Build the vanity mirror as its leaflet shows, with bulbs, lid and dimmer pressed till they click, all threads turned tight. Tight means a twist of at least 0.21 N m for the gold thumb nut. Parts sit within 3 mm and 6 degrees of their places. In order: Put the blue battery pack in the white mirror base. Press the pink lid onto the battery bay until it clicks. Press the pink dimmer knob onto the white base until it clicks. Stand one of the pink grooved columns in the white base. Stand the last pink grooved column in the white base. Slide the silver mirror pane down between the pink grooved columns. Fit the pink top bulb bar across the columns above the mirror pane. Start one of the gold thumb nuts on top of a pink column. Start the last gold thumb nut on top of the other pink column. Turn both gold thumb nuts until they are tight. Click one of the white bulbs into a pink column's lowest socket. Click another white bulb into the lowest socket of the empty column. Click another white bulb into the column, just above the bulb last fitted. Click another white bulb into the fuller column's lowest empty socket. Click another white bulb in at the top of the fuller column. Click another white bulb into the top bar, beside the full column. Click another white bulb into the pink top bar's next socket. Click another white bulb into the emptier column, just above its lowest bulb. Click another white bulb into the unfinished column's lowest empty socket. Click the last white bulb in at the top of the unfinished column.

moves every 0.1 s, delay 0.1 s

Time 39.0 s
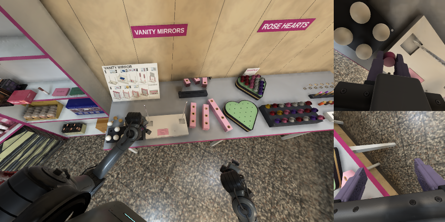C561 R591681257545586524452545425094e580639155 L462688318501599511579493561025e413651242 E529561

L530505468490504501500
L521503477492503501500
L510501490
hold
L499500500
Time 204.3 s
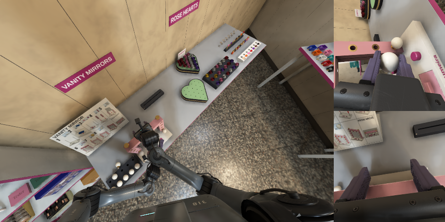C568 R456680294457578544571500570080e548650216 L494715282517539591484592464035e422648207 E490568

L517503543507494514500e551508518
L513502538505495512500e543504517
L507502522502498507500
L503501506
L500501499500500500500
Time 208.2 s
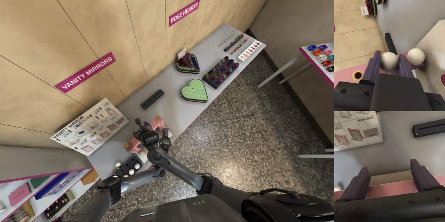C568 R456680294457578544571500570080e548650216 L499716299509533594468591472035e436649215 E490568

L497501503
L496501503
L497501503
hold
hold
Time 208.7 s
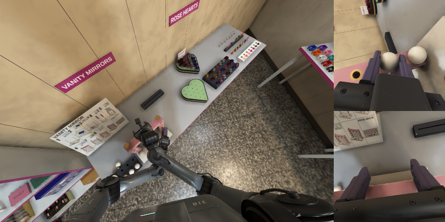C568 R456680294457578544571500570080e548650216 L497716301509532594468591472035e435649215 E490568

hold
L495500505
L489500511
L489500512
L487501513e494497509
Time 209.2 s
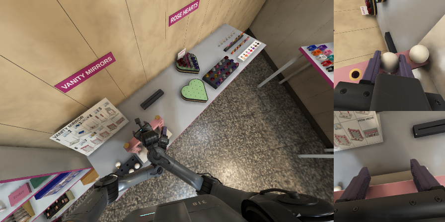C568 R456680295456578544571500570080e548649216 L495716302511533594469591472035e433648216 E490568

L486501514
L487501513
L491501509
L495501504
L499501501
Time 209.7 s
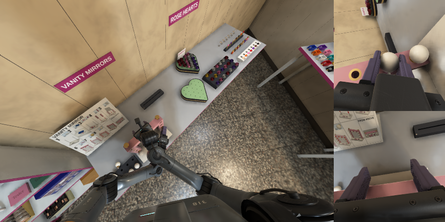C568 R456680294456578544571500570080e548650216 L496716302511533594469591472035e433648217 E490568

L501501498
L502501498
hold
hold
hold
L506501493
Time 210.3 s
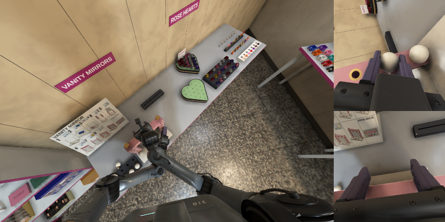C568 R456680294457578544571500570080e548650216 L496716302509532594468591472035e434649217 E490568

L511501489
L509500491
hold
hold
hold
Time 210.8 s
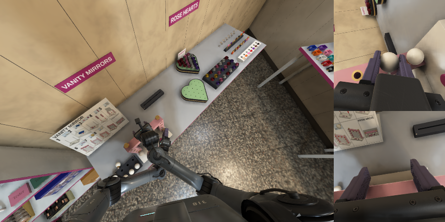C568 R456680294457578544571500570080e548650216 L498716299509533594468590472035e436649215 E490568

L500500501
L498500503
L497500504
L497500503
L498500502
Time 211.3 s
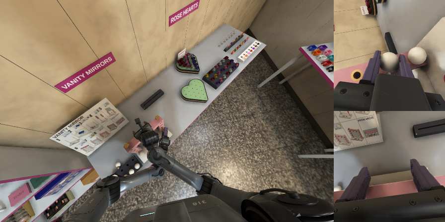C568 R456680294457578544571500570080e548650216 L497716301509533594468591472035e435649216 E490568

hold
hold
hold
L495500505
L489500510
L488500512
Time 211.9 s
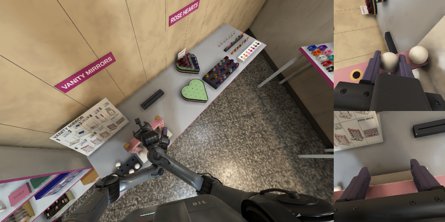C568 R456680294457578544571500570080e548650216 L496716302510533594468591472035e433648217 E490568

L486500515
L485500515
L486500514
L491500510
L496500505
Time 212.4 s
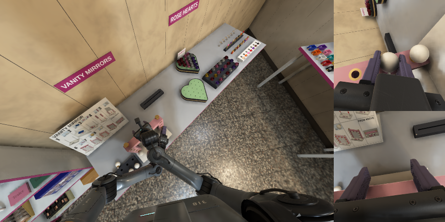C568 R456680295456578544571500570080e548649216 L495716302512533594469591471035e432648217 E490568

L499500501
L502500498
L503500498
hold
hold
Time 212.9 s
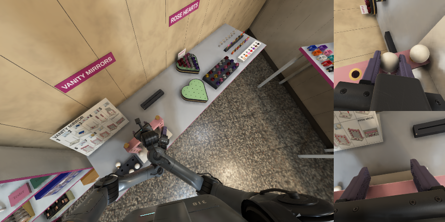C568 R456680294457578544571500570080e548650216 L495716302509533594469591471035e434649216 E490568

L503500497500500500513
hold
hold
hold
hold
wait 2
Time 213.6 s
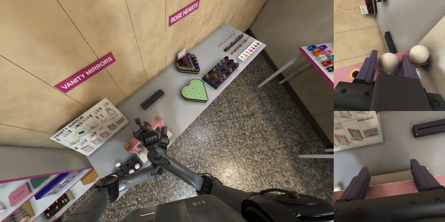C568 R456680294457578544571500570080e548650216 L496716302509533594469591471048e434649216 E490568

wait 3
L500499495
L500496486
L499494479e492500494
L499493477
L494497473497498494503
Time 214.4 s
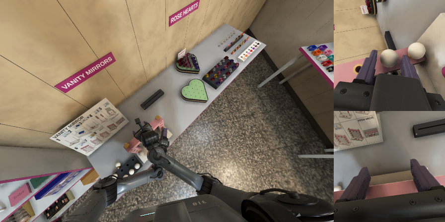C568 R456680294457578544571500570080e548650216 L495713294509533594469591471048e430649213 E490568

L486505462490493482500
L477508455484490474500
L473507454483489472500
L469505457483488472500e455484475
L468504458484487472500e454479478
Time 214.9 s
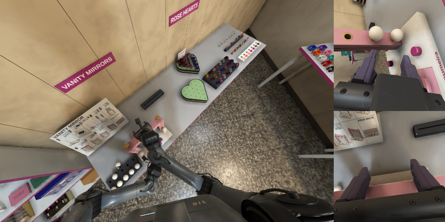C568 R456680294456578544571500570080e548650216 L482716272513553584516583446051e410644199 E490568

L465503461485487474500e454475479
L463502462485487474500e455470480
L462502464485487474500e456465482
L462503464486487475500e460463485
L462506465487487475500
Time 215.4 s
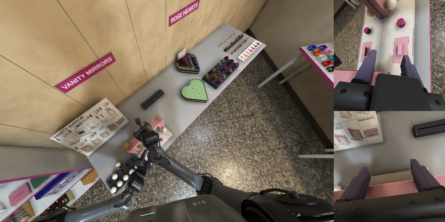C568 R456680294456578544571500570080e548650216 L461717251522566571564545438051e386627188 E490568

L463510465488487474500
L468515468490488474500
L476521470492490475500
L486519478495493482500
L494510489498497492500
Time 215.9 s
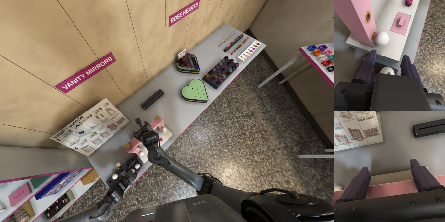C568 R456680294456578544571500570080e548650216 L446725236538565566585503448051e379617183 E490568

hold
hold
hold
hold
L502513499500500500496
L502525499
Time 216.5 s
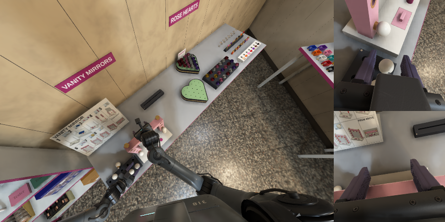C568 R456680294456578544571500570080e548650216 L445726235539564566586500449051e380619183 E490568

L503527499
L501524499499499500500
L501516499
L501508499500500500460
L500503498500500500460
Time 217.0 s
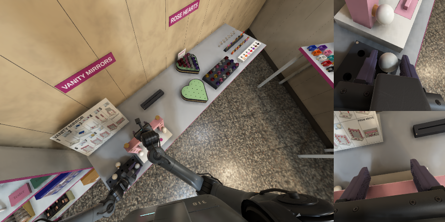C568 R456680294456578544571500570080e548650216 L445738235539564566586500450040e386626183 E490568

L501501498500500500464
hold
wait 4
L501499499
L501488499e490491503
L503474500501501502500e484484502
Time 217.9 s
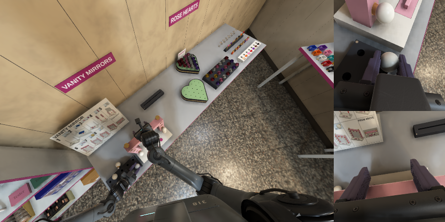C568 R456680294456578544571500570080e548650216 L445737235539564566586500450035e385625183 E490568

L510464503507504508500e488486499
L520461508515508514500
L528463515518509518500
L532466518518509519500
L535471522516508520500
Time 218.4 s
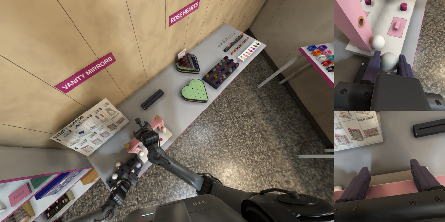C568 R456680294456578544571500570080e548650216 L454718240533557575577530443035e383623183 E490568

L537475524515508520500
L538479527514507520500
L537482528513507521500e527526511
L538484530512507521500e530526515
L537487531511506521500e533525516
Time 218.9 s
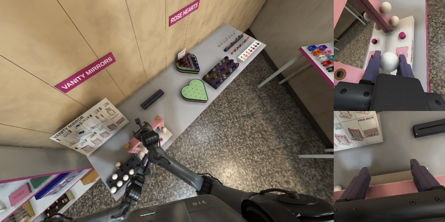C568 R456680294456578544571500570080e548650216 L474705255524547585548570448035e397636187 E490568

L536489533510505521500
L534491535509505521500
L532493536508504522500
L530494538508504523500
L526496541507504523500
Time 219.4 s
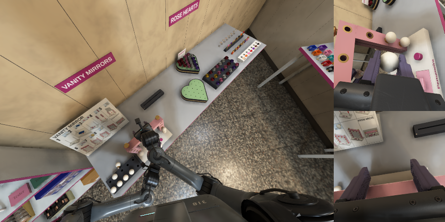C568 R456680294457578544571500570080e548650216 L492700275515539591510591459035e418647198 E490568

L521497543507503523500e535509530
L513499542506502522500e530505530
L506500537504501520500
L502501521502501512500
L501501506
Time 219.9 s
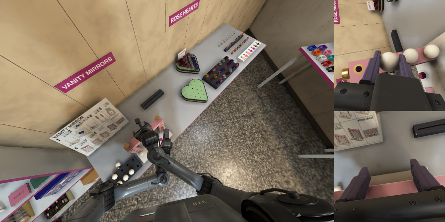C568 R456680294457578544571500570080e548650216 L500699297504532595471591470035e432650211 E490568

hold
hold
L498501501500501500500
L495501505500503500500
L494500507500504500500
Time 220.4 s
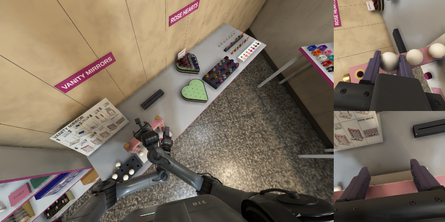C568 R456680294457578544571500570080e548650216 L499699299506532594469591471035e430649212 E490568

L494501506500503500500
L497501503
hold
hold
L495500505
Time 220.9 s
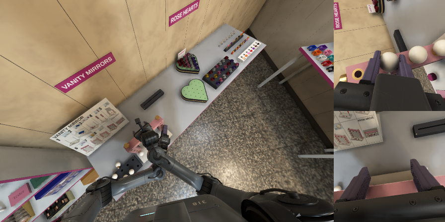C568 R456680294457578544571500570080e548650216 L497699301509532594469591472035e427648213 E490568

L489500511
R504505496 L488500512500501500500
R505505495 L487500514
L486500514
L487500514
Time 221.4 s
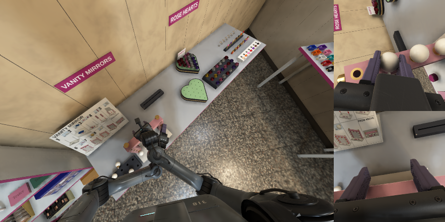C568 R456680295456578545571500570080e548649216 L495699302512533594469591472035e423647214 E490568

R505505496 L491500509
L496500504
R504505497 L500500500
L502500498
L503500497501499501500
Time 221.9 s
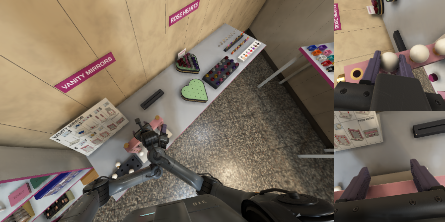C568 R456680294457578544571500570080e548650216 L495699302510533594469591471035e425648213 E490568

hold
hold
L503500497501500501513
hold
hold
hold
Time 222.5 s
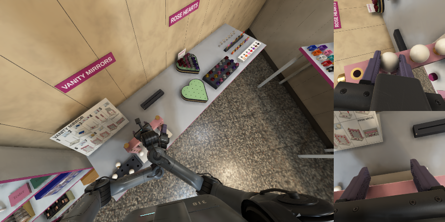C568 R456680294457579544571500570080e548650216 L496699302509532594469591472045e426648213 E490568

hold
hold
hold
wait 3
L500499494
L500496485
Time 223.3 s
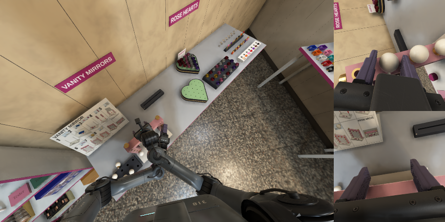C568 R456680294457578544571500570080e548650216 L496699301509532594468591472048e426648212 E490568

L499494479e492499493
L498493478
L493501474496498494503
L485515465490496484500
L476523460486493477500
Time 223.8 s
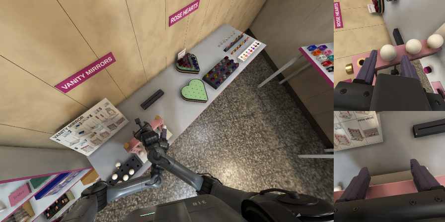C568 R456680294457578544571500570080e548650216 L492699287510538592480591465049e418647205 E490568

L473524458484492474500
L472522458484492474500e462483477
L468520458485491475500e461479480
L467518459485490476500
L466516460486490476500
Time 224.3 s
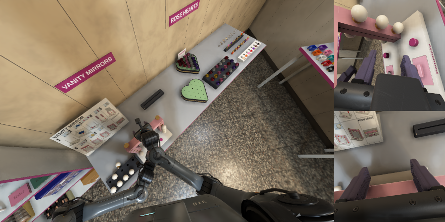C568 R456680294457578544571500570080e548650216 L476710266518555582524578442051e398637191 E490568

L465515461487489476500
L465514461487489477500
L465513462487489478500
L463513463488489478500
L463514463489489478500
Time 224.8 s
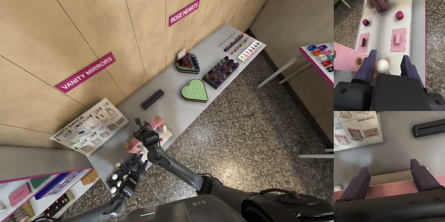C568 R456680294456578544571500570080e548650216 L456718246528564571564543436051e382621182 E490568

L463514462489488479500e484478493
L465514464490488480500
L468514468491489481500
L477511476494492486500
L490505488497496494500
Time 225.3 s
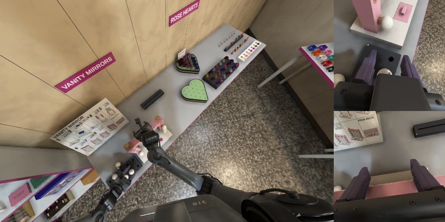C568 R456680294456578544571500570080e548650216 L437725227538565566585503448051e377613178 E490568

hold
L502500500500500500500
hold
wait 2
L501513499500500500496
L501525499
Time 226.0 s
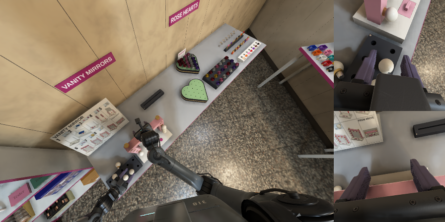C568 R456680294456578544571500570080e548650216 L435728225538564566586500450051e378614178 E490568

L503528500
L502525499
L501516498
L501507498499500500460
L500503499499500500460
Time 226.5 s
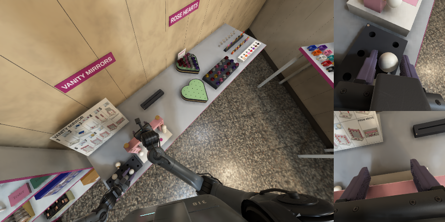C568 R456680294456578544571500570080e548650216 L436738225539564566586500450040e384622178 E490568

L501501500500500500464
hold
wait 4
L501499499
L501488499
L502474500501501501500
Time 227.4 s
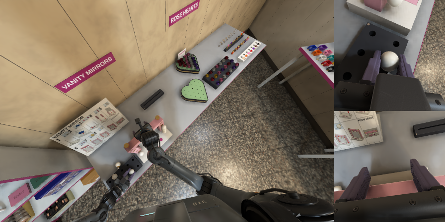C568 R456680294456578544571500570080e548650216 L436736226539564566586500450035e382620178 E490568

L507463506507506507500
L515457514514512514500e486483505
L523457519518514517500e492490506
L527459521519513518500
L532463522519511519500
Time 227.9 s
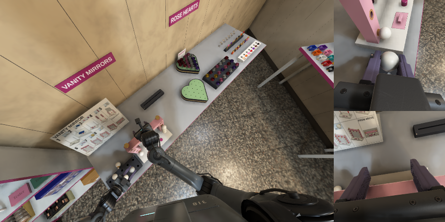C568 R456680294456578544571500570080e548650216 L444714234537556574571534438035e376613179 E490568

L535467524518510519500
L538471525517508518500
L539474526517507517500
L540477528517506517500
L539480530516504517500e526531509
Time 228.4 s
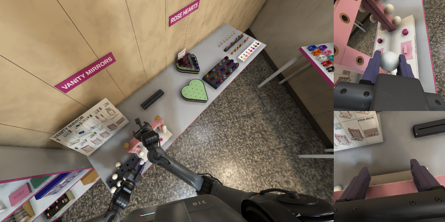C568 R456680294457578544571500570080e548650216 L466697250531540586540576450035e384623181 E490568

L539482531515502516500e531532511
L539484532514501515500e534531511
L538486534513500515500e537530513
L536488536513499515500
L533488538512498514500
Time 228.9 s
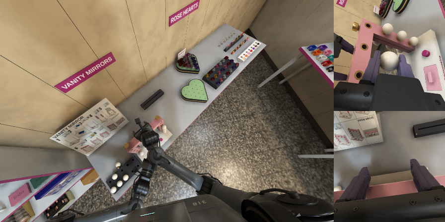C568 R456680294457578544571500570080e548650216 L485689267523526594517594470035e404640188 E490568

L531489540512498513500
L528490543511497512500
L524491545510495510500
L518492543508495509500e536510527
L512493538507496507500
